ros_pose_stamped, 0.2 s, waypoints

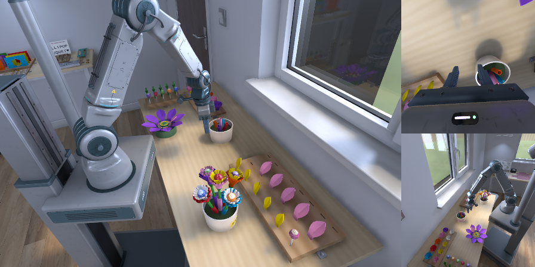R 392 275 98, 7 0 -100, -2 100 0, 45. Base. Camera 410 -601 704, -4 81 -59, 100 -1 -9
pose: {position: {x: 0.3925, y: 0.2745, z: 0.0982}, orientation: {x: -0.011, y: 0.999, z: 0.002, w: 0.033}}
gripper: {position: 0.0449}
base: {forward: 0.0000, left: 0.0000, turn_left: 0.000}

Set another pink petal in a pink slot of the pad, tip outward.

pose: {position: {x: 0.4441, y: 0.2264, z: 0.0971}, orientation: {x: -0.046, y: 0.998, z: 0.001, w: 0.032}}
base: {forward: 0.0001, left: 0.0000, turn_left: 0.000}
